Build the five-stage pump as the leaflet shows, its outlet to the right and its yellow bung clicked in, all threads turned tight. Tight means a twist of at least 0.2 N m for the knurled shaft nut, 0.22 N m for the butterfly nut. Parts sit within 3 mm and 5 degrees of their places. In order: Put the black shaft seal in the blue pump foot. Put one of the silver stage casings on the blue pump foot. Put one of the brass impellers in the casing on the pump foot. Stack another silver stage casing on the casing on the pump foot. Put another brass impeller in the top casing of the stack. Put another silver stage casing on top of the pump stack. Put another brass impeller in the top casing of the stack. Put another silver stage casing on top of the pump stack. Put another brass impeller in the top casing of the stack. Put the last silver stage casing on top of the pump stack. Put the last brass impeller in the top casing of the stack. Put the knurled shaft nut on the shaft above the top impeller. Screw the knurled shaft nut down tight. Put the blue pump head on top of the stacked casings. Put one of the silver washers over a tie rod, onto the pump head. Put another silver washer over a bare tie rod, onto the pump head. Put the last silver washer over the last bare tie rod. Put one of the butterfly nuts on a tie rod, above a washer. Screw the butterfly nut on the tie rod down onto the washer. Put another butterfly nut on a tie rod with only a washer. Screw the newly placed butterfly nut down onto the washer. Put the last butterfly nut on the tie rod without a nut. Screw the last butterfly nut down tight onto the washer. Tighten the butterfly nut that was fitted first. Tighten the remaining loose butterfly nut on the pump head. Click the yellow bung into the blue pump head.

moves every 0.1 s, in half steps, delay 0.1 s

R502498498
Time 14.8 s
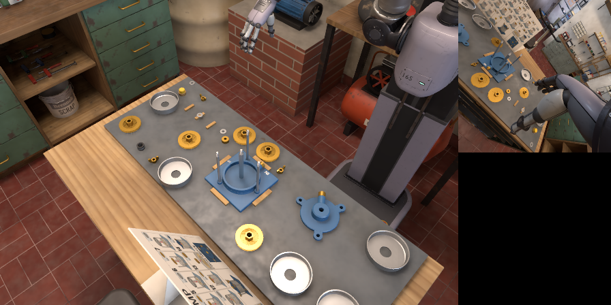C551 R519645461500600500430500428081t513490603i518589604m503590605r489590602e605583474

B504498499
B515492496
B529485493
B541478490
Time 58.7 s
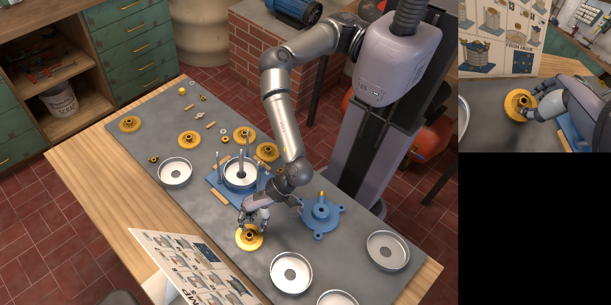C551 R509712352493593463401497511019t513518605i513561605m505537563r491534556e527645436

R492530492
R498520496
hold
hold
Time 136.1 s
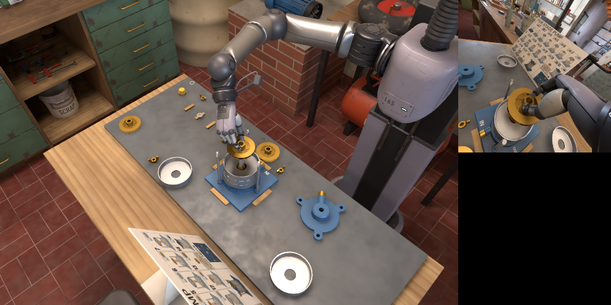C551 R503679397535593486469497405008t513524605i513553606m505537554r492535548e531649489

R504528500
R504522500
hold
hold
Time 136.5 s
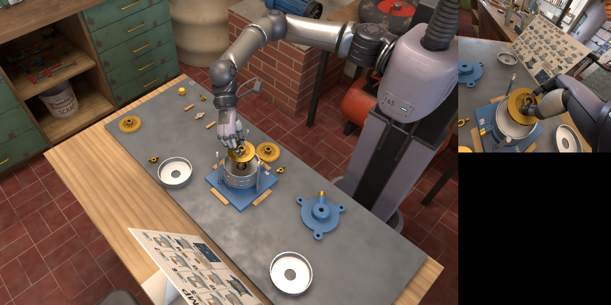C551 R503683397535592485469496405008t513524605i513553606m505537554r492535548e531650490

hold
hold
hold
hold
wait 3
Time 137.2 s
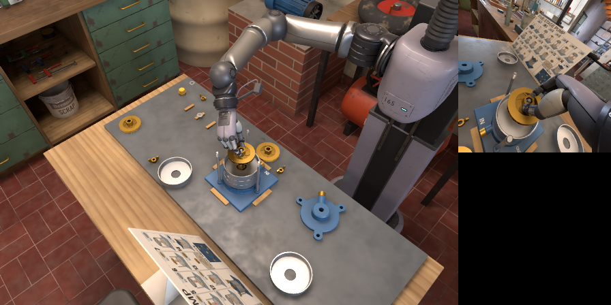C551 R503684397535592484469496405008t513525605i513553606m505537554r492535548e531650490

R504498500
hold
hold
R504518500
R504538502
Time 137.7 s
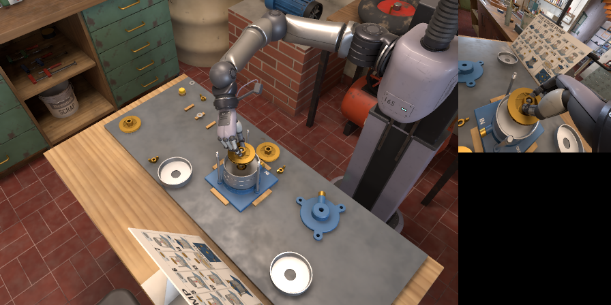C551 R503684397535592484469496405008t513525605i513553606m505537554r492535548e531650490

R504560502
R502566502
R504558500
R504544500
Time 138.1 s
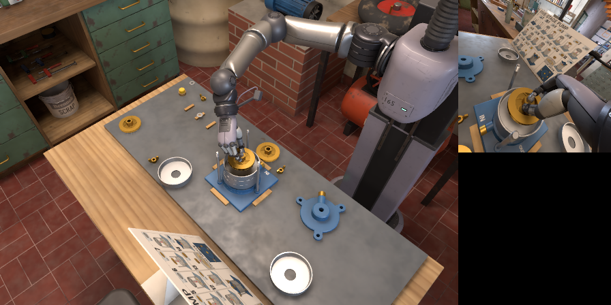C551 R503692397535592485469496405008t513525605i513553606m505537554r492535548e531652490

R504526500
Re502510502
hold
hold
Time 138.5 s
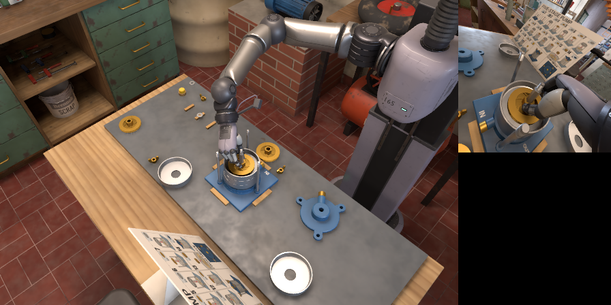C551 R503698397535592485469496405007t513525605i513553606m505537554r492535548e531654490

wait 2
Rt501505499i501493498
Rt500502500i500497500
Rt500499500i500501500
Rt500498500i500502500
Rt500496500i500503500
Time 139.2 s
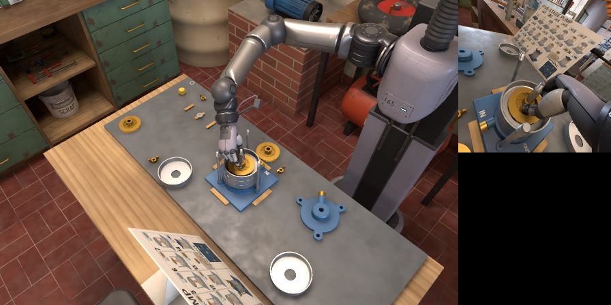C551 R503698397535592485469496405010t513524605i512555606m505537554r492535548e531654490

Rt500495500i500504500
Ri500505499m500499504r500499503
Ri500503499m500500504r500499505
Rm500500505
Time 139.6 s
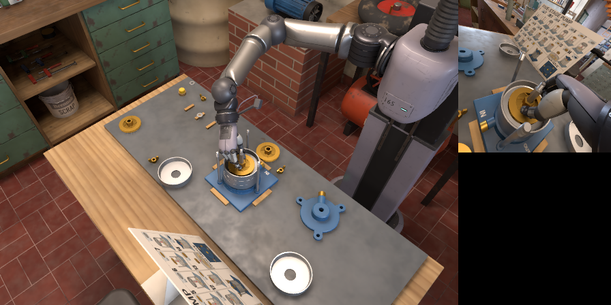C551 R503698397535592485469496405016t513520605i513559606m505537556r492535550e531654490

Rm500500505r500500504
Ri500499500m500499503
Rm500500502
Rm500500501
hold
Rm500500501
